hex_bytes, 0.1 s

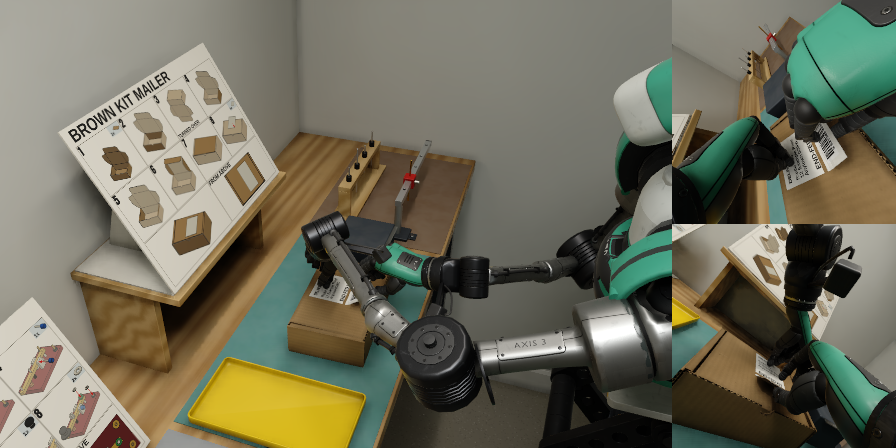R 61 781 937, -51 80 33, -73 -60 32, 4, tips 15 33 124, 16 60 125, 6 44 74, -10 40 66, -21 39 59. L -15 794 966, -19 98 4, -20 0 -98, 0, tips 7 -47 122, 18 -41 122, 6 -43 74, -10 -40 66, -21 -39 59. Base. Camera 871, 0 56 83, 100 -1 0

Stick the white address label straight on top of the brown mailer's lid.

7E07EB7B5800800800EE4800800800800800800800800800800800800800800800800800800800800800FFF800800800800800800800800800800800800800800800800800800
